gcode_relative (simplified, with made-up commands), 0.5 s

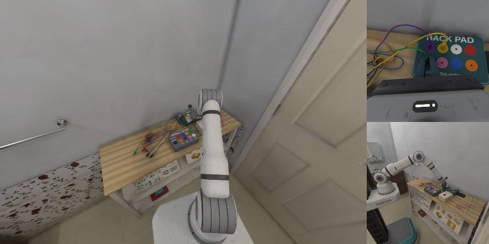R 775 -149 57, 64 31 -70, 44 -90 1, 11. Base. Head -18 43. Camera 2 124 793, 69 -23 -68, -31 -95 0

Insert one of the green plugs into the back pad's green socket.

G91 G1 X-0.1 Y-0.2 Z-0.3 A0.3 B-0.1 C-0.1 S26.0
